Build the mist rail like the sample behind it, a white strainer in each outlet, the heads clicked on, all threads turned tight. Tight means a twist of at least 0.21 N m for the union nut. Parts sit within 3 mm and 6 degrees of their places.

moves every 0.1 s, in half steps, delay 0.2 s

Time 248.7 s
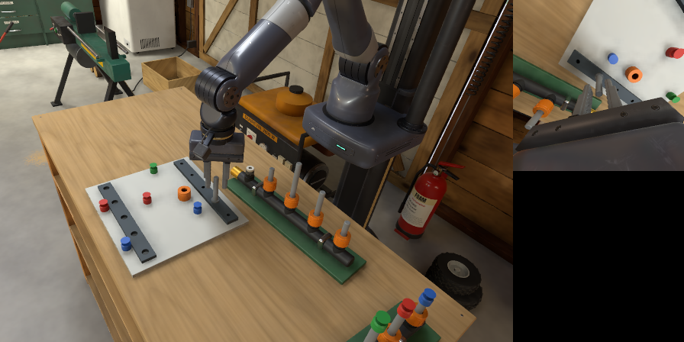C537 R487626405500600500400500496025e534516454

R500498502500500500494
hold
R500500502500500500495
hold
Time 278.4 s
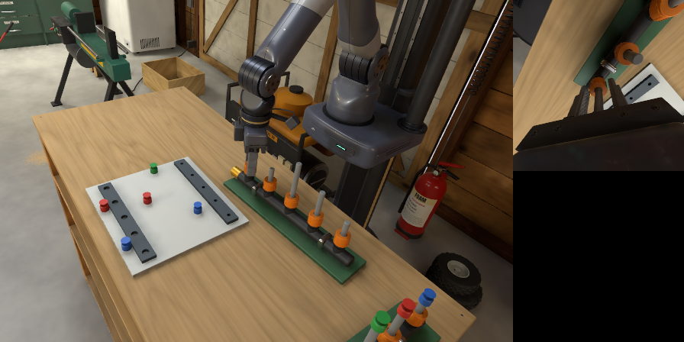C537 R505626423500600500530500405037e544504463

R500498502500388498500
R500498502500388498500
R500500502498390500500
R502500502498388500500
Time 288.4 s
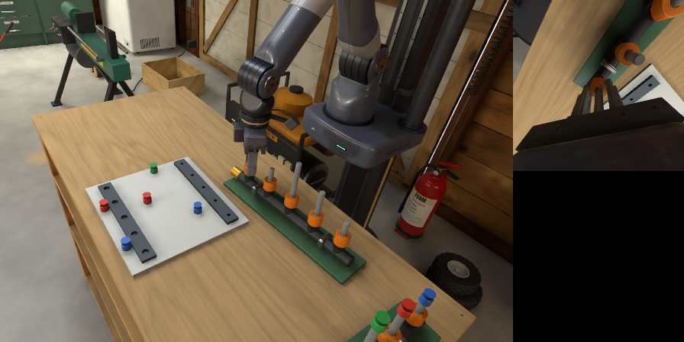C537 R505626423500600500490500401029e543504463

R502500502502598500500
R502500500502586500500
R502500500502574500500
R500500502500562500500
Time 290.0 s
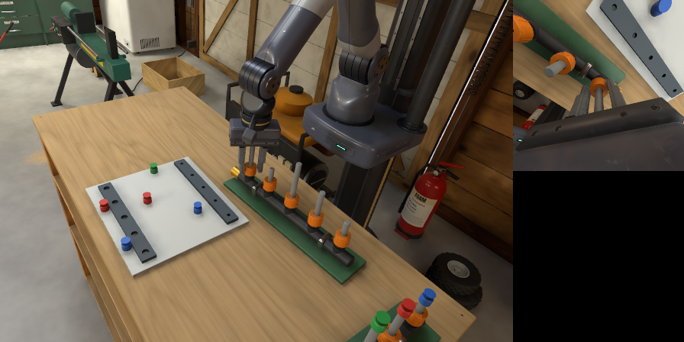C537 R506627423500600500401500486043e544504463

R500476502
R500452502
R500426502500498500500
R500412500500490500500
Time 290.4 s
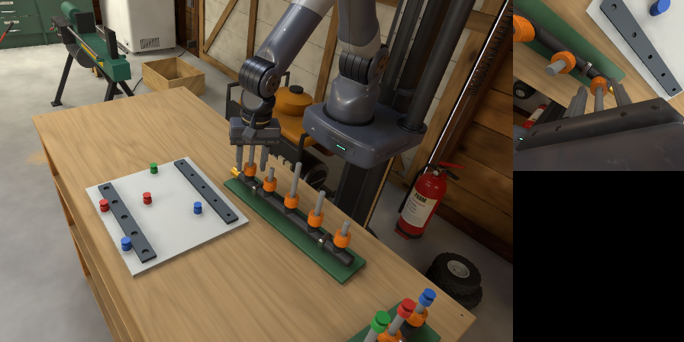C537 R506623423500600500401500486046e546502466

R498420498498468498500
R495440495496444497500
R486462488496432497500
R479478479496430497500
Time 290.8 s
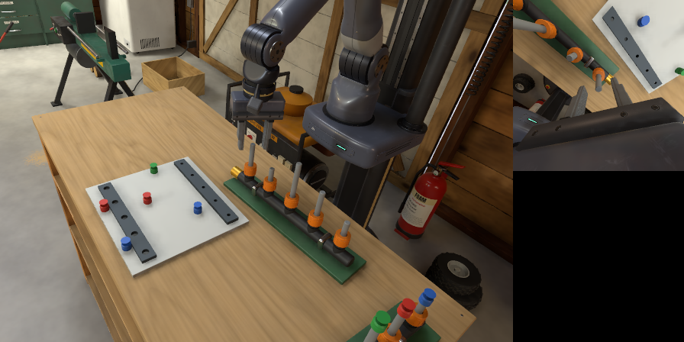C537 R505607423501600499405500470046e552497472

R473492474494432497500
R473498474495430495500
R473502474497430495500
R473506474499432496500
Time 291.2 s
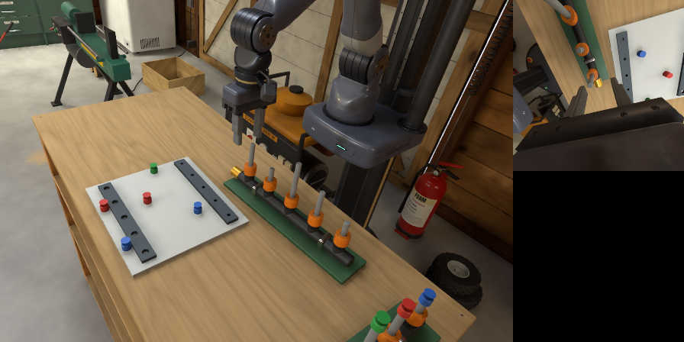C537 R500602418504600497433500426046e548499470

R473508476499430496500
R473510476497430495488
R473510476499432496500
R473510476499430496500
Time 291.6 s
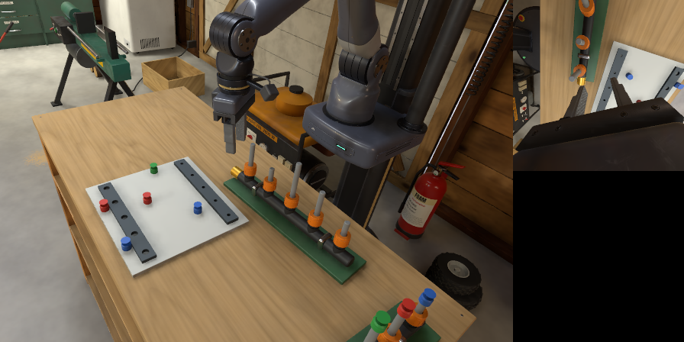C537 R495604412508600499480501402046e541505464

R475510476501430496500
R475512478501430496500
R473512478501430494500
R473512478501432496500
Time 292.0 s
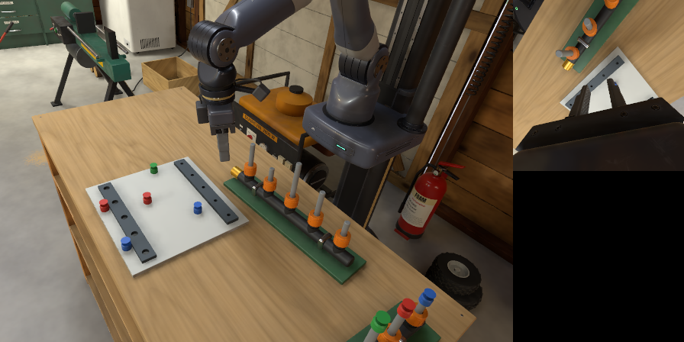C537 R489606406511599504531500405034e535513457

R473514478503432496500
R473514478503430496500
R472514480502430498500
R472512480502430498500
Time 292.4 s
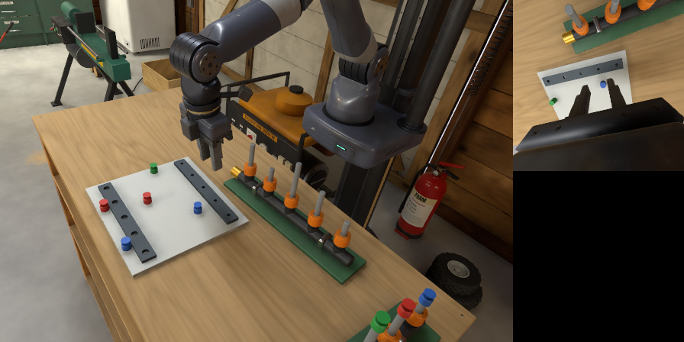C537 R482609401511599512575500433034e530522450

R471512478504430499500
R471514478504432499500
R471514478504432501500
R471514478504430501500
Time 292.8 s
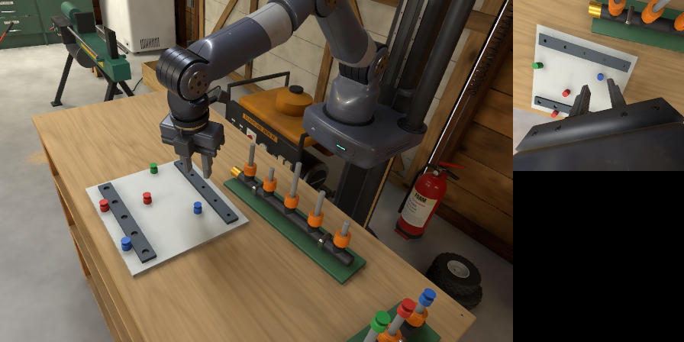C537 R476613396504598519598500480034e528531444

R469514478504430501500
R469514478504430501500
R469514476504430503500
R469514476501432504500
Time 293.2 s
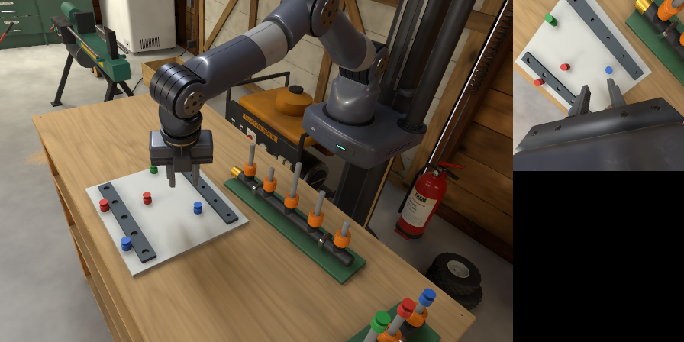C537 R469616391493597522595500532034e527538440

R471514476502432502500
R471514476504430503500
R469516474501430504500
R469514474501430504500
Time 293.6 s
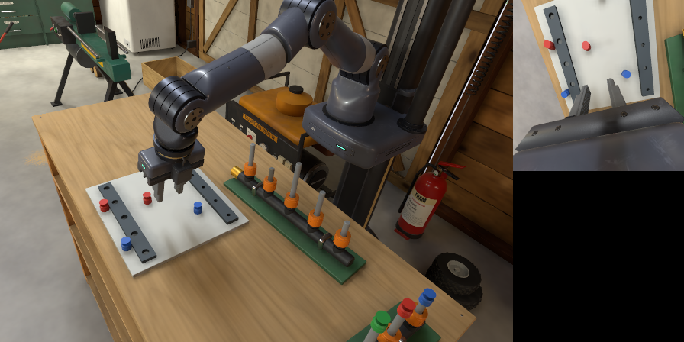C537 R463619385481597517566500575034e526542437

R471512474501430504500
R472514472499430506500
R472514472499432506500
R474514472499432504500
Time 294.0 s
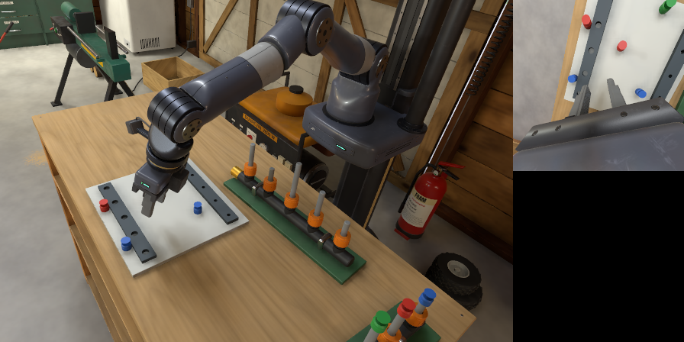C537 R456623378472596506519499598034e525544437

R474514470497430504500
R474514470497432504500
R477512475497444504500
R483510479497456504500
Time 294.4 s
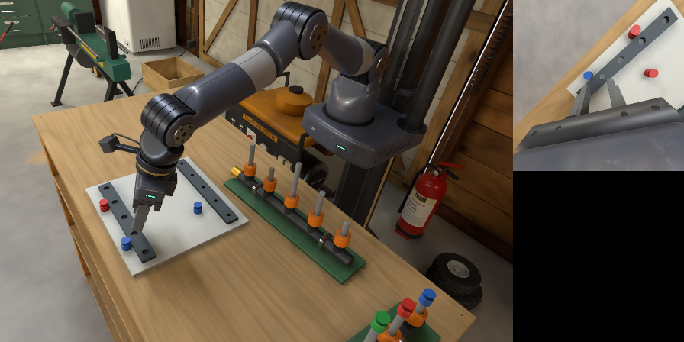C537 R450626372469595490468500595034e522548438

R484506484498476502500
R486506488
hold
R498500500
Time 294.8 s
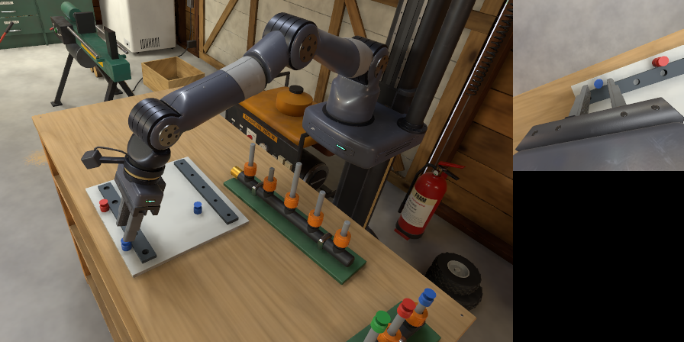C537 R446629367472594481444500583034e519556438

hold
hold
R502498502
hold
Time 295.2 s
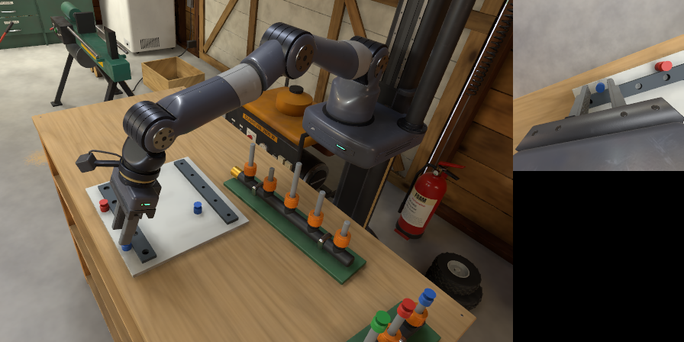C537 R445629366472594481445500583034e519557438

hold
R504506503
R504516503
R504524503
R502526502
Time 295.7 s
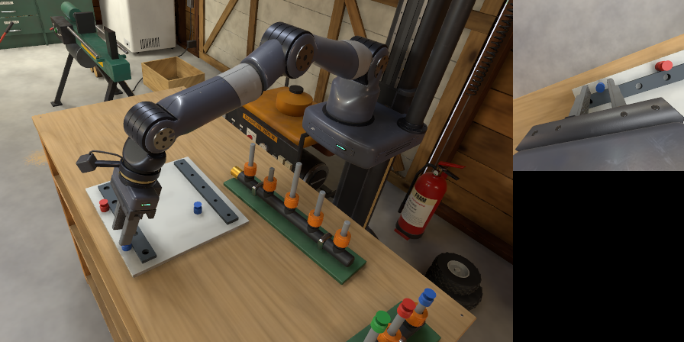C537 R446630366472594481445500583034e519557437

R502522502
R502516502
R502510502
R500504502
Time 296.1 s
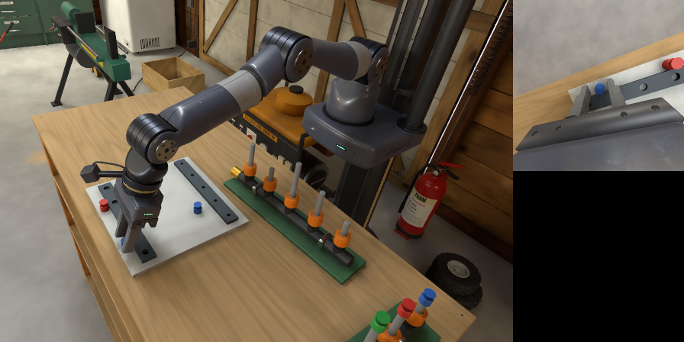C537 R446636366472594481445500583034e519559437

R500500502
hold
R502498502500498500466
hold
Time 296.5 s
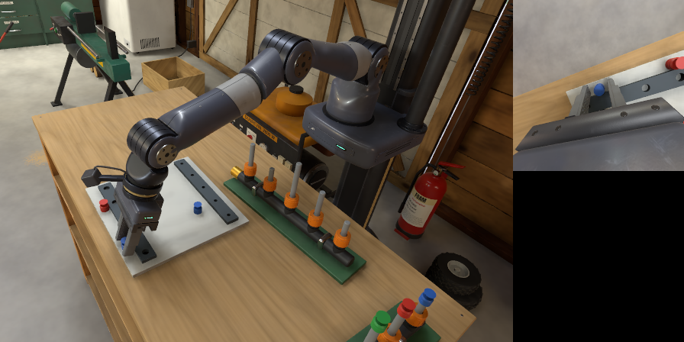C537 R446637366472594481445500583034e518560437

hold
hold
hold
hold
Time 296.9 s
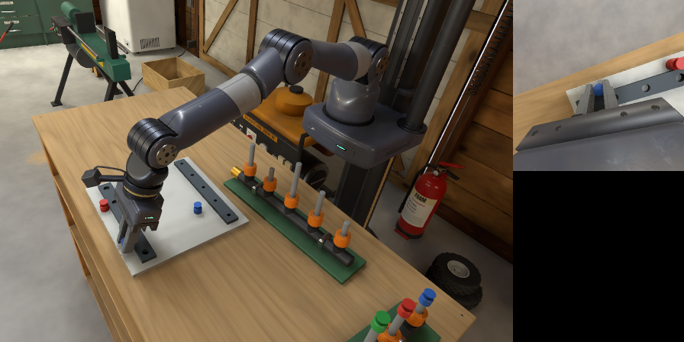C537 R446637366472594481444500583018e518560437

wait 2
R501480504
R505460507
R519444521
R537440537
R553436552
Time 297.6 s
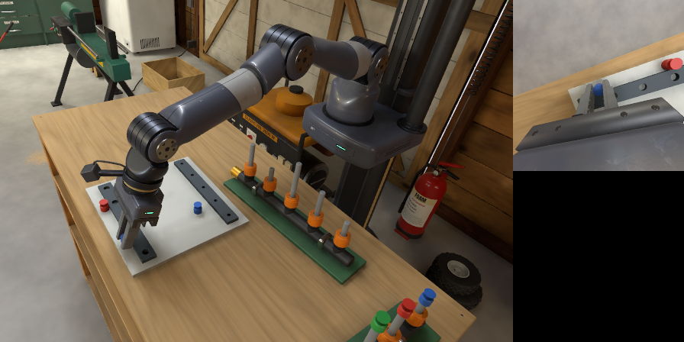C537 R447632367472594481444500583018e520552439

R566442562
R571446568
R573452571
R575456573
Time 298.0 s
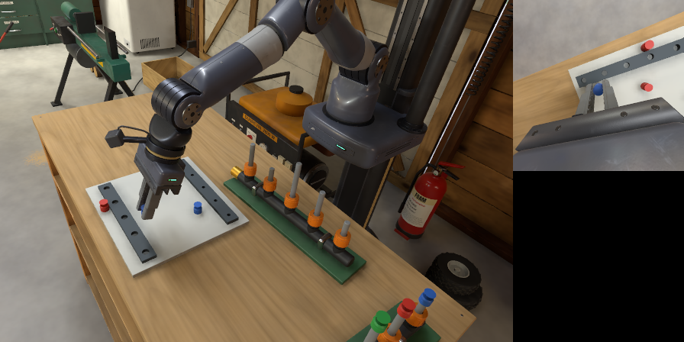C537 R459619378471594480444500583018e529526447

R575460573500498500500
R575462573
R575466573
R577468573
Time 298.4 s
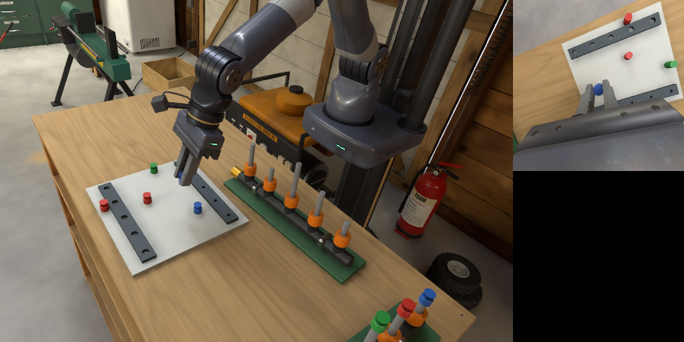C537 R474610394471594480443500582018e541507459

R577470573
R576474575
R575482573
R564492563502498498500
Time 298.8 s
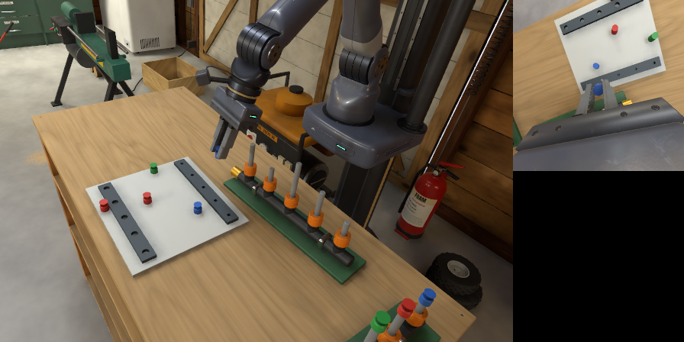C537 R491603409471594480443500582018e555496473

R550500549
R530508530
R514512514
R503508505
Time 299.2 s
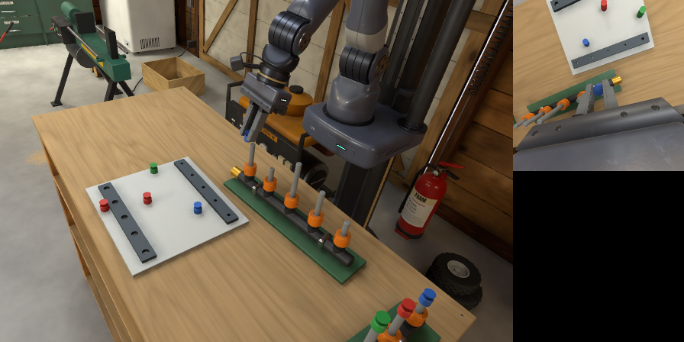C537 R504602422472594480442500582018e563491481

hold
hold
hold
R500500502
R498502502
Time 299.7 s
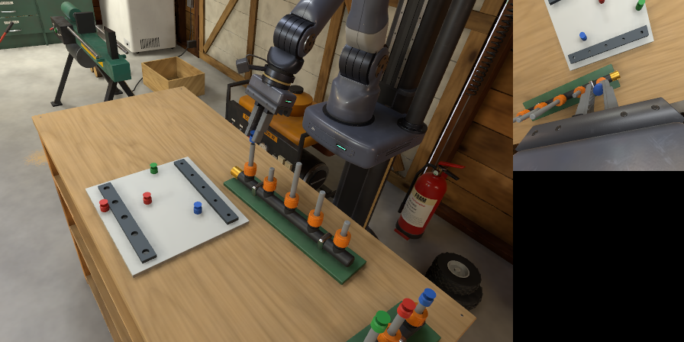C537 R505603422472594481442500582018e562491481

hold
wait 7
R502502500
R502506500
R502510502
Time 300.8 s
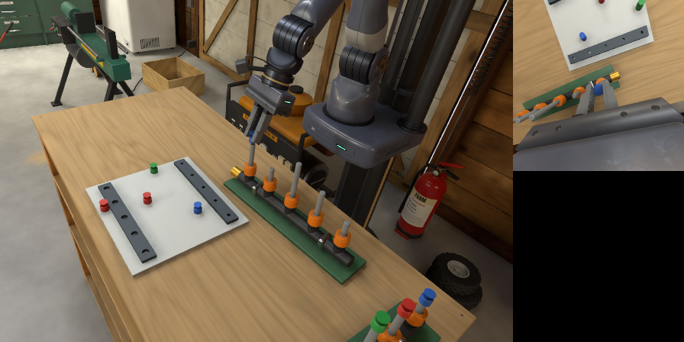C537 R504604422472594480442500582018e562492480

R500512502
R500510502
R500510502
hold
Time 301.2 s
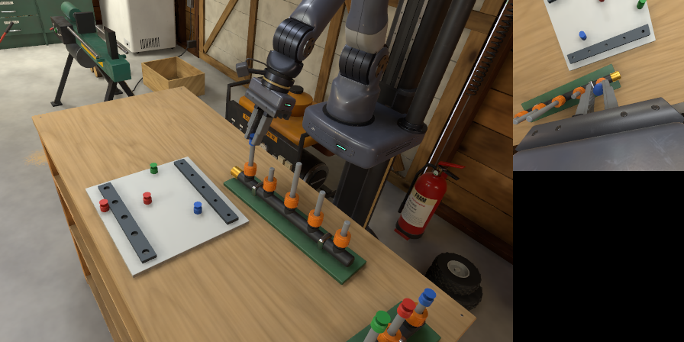C537 R505606422472594480442500582018e561492479

hold
R498516502
R498526502
R498532500
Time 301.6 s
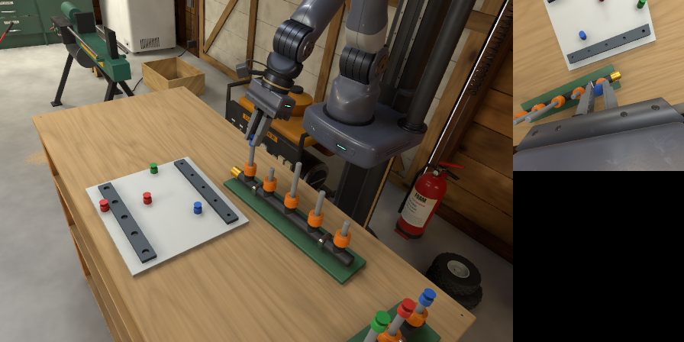C537 R505606422472594480442500582018e561492479

R498530500
R498530500
hold
R498524502
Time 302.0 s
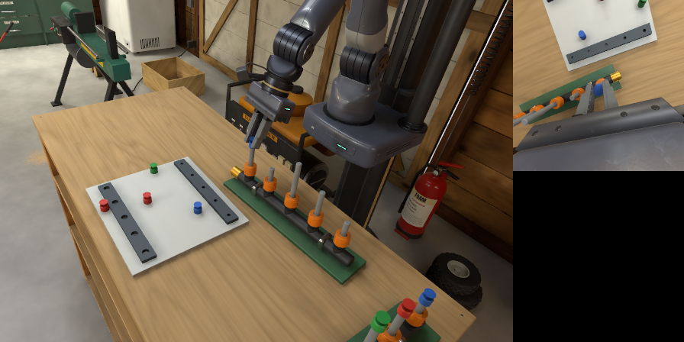C537 R505608422471593480442500582018e560492478

R500518502
R500516502
hold
hold
R500508502
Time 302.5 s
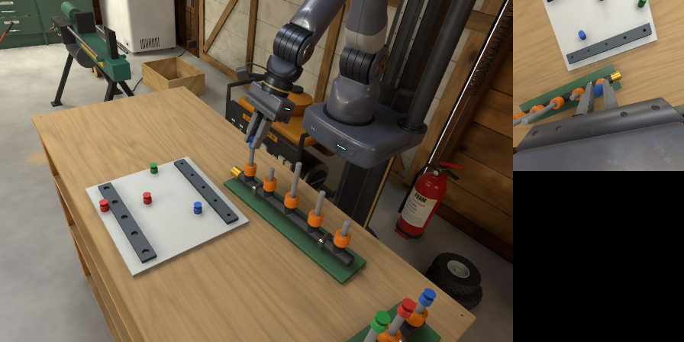C537 R505608422471594480442500582018e560493478

R500500502
R502498502
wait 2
R500498502500500500514
hold
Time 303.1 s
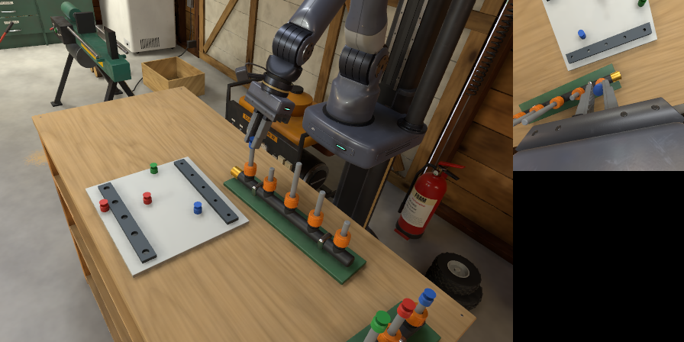C537 R505608422472594480442500582018e560492478

hold
hold
R500490502
R500474502
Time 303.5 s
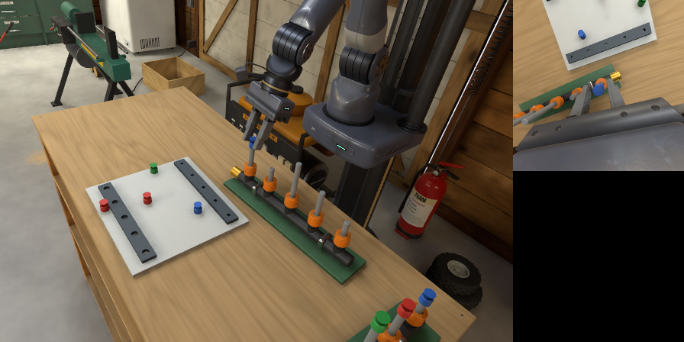C537 R505607422472594480442500582032e560492478

R500468502498508500500
R498474502500518500500
R496480501500526500500
R494484503500530500500
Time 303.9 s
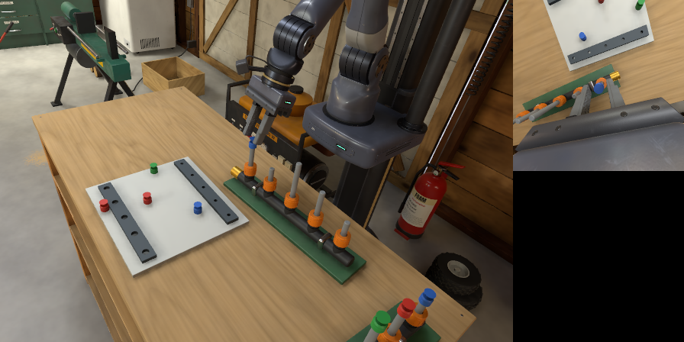C537 R504602422471594481446500584032e563491481

R490486503500534500503
R486488502500534500500
R484492502500534500500
R482496501500534500500
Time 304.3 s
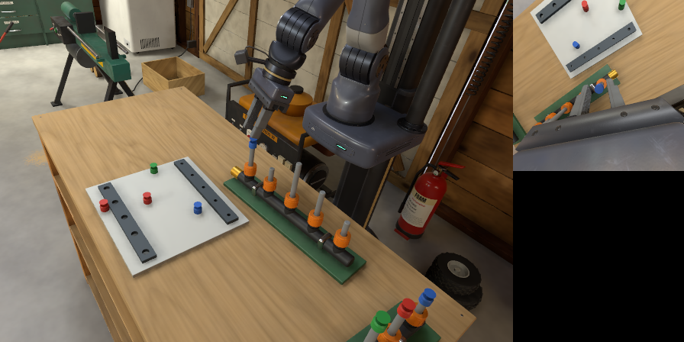C537 R503599423468594489467500594035e563491480

R484498500500530500500
R488498500500524500500
R494498501500516500500
R498500502
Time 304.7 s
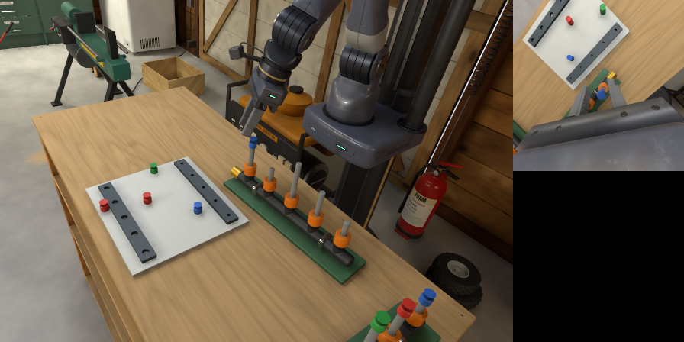C537 R499598422466594496490500600035e561493477

hold
hold
B500501500
B502509501
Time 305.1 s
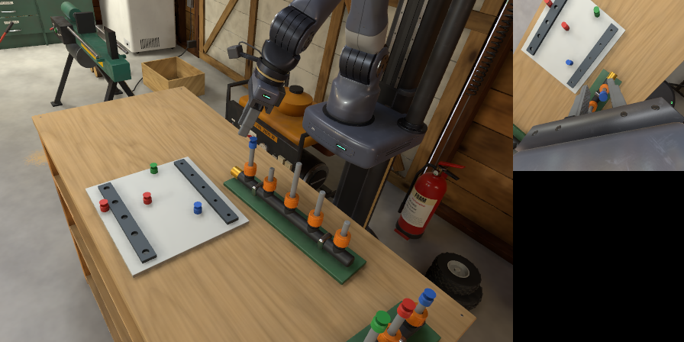C537 R499598422466594498495500600035e561493477

R500498502 B506523503
B509534504
B509534504
B506524503
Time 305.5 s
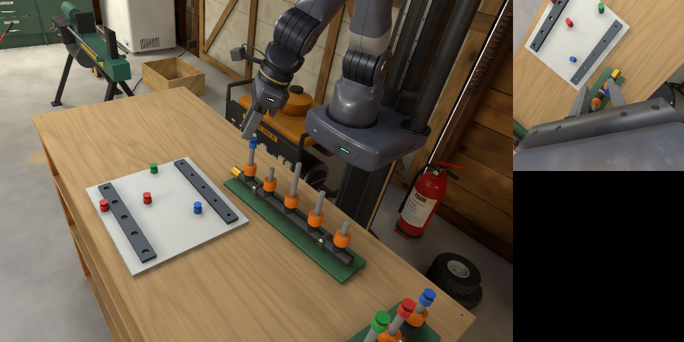C537 R502598414466594498494501600035e565493469

hold
hold
hold
hold
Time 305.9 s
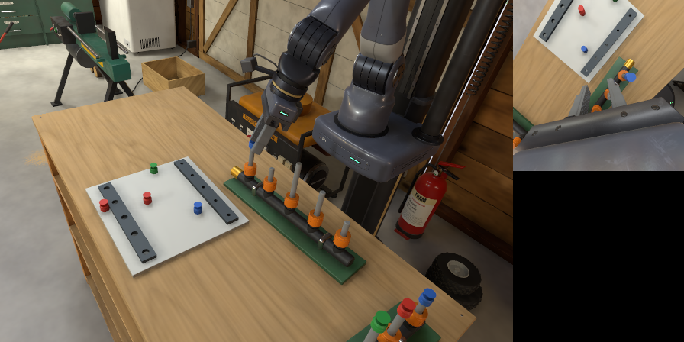C537 R505598408466594498494500600035e567493463

hold
hold
hold
R492500503500516500500
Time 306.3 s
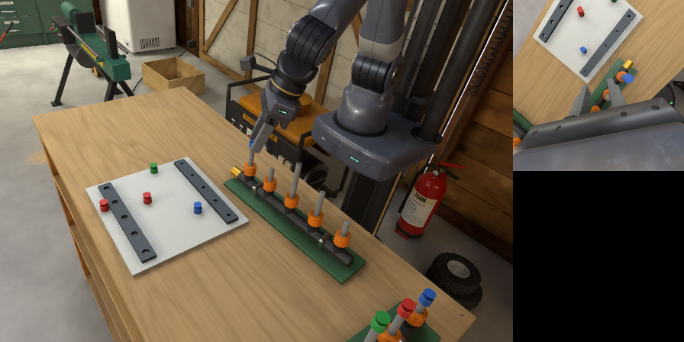C537 R506598408466594498494500600035e567493463

R484500502500534500500
R474502500500550500500
R470504500500560500500
R467506502502566500500
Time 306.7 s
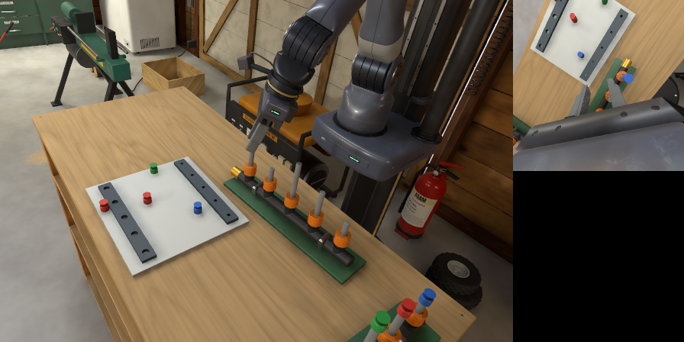C537 R502598408467594505516500599035e564495459

R469508502502568500500
R470508500500566502500
R472508500500566502500
R472510500500566500500
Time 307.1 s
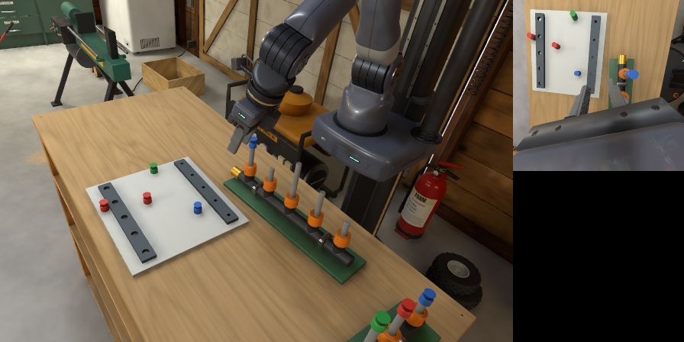C537 R495600407473594521562500579035e556500451

R472510500500566500500
R472510500500568500500
R474510498500566500500
R474512496500566500500
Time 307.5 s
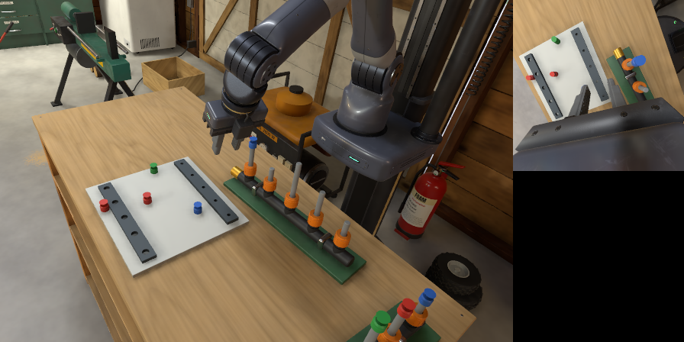C537 R489602407487594532592500538035e547508444

R474512496500566502500
R474512496500566502500
R476510497500568500500
R475510494500568500500
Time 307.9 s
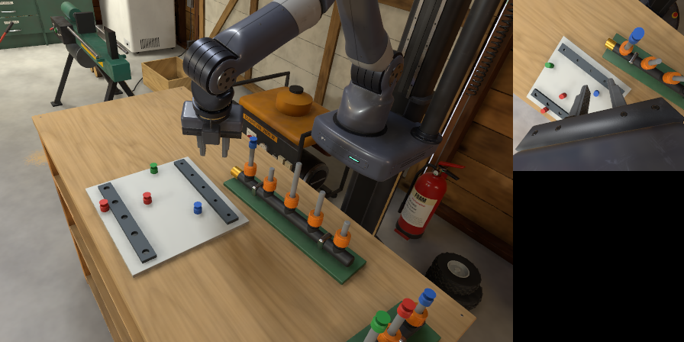C537 R483605406504594534599500489035e537518440

R475512494500566500500
R475514492500566500500
R475512492500568500500
R473512492500566500500
